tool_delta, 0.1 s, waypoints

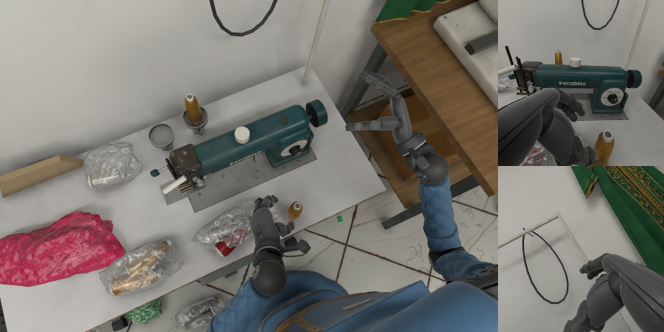R 258 713 417, -94 11 32, 25 -43 87, 96, tips 17 -13 122, 29 106 124, 6 107 125, -18 107 121. L 93 917 203, 50 77 39, 62 1 -79, 58, tips 16 -9 124, 27 -84 125, 6 -84 124, -13 -40 67. Camera 1826, 1 94 34, 100 -1 0

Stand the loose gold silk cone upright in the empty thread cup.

R500499500500500500500 L504505504499500501499t500500500i500500500m500500500r500500499
